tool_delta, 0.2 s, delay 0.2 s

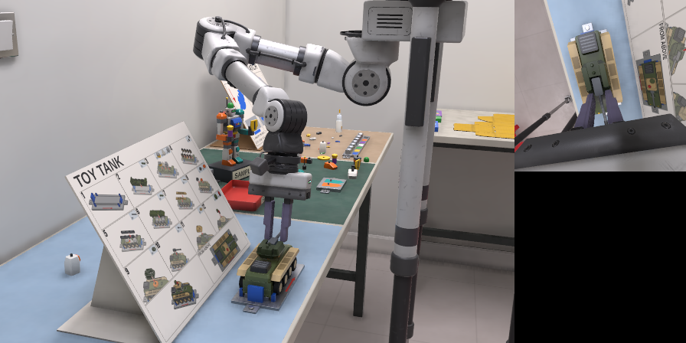R 39 437 1059, -7 98 -21, -95 0 31, 19. Base. Camera 520, 0 28 96, 100 -1 0

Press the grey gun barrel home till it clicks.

R508496488500495500500
